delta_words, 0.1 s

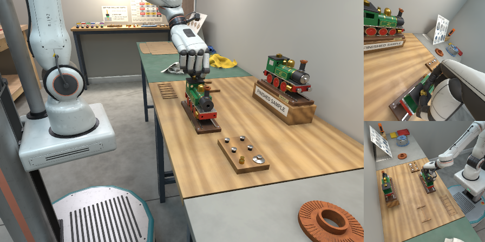R 51 283 842, 1 100 1, 54 0 -84, 6, tips 24 46 154, 26 82 157, 9 64 89, -15 60 80, -31 59 72. Base. Camera 1260, 0 48 88, 100 -1 0

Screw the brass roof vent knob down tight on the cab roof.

R left 1 down 2 away 2 cw 25 tipleft 1 close 6t502507497i501494496m500499500r500500500l501500500 B500500500
